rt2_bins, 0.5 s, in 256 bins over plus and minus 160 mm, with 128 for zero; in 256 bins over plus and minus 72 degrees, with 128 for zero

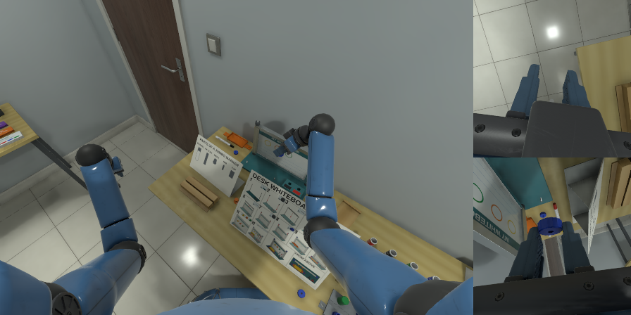R 634 -176 297, 29 39 -87, -70 71 9, 26. L 554 488 241, 31 24 -92, 47 -88 -7, 32. Base. Head 0 52. Camera 105 0 918, 62 0 -78, 0 -100 0

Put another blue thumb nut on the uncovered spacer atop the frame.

0 128 128 128 128 128 128 208 128 128 128 128 128 128 167 193 202 117 128 128
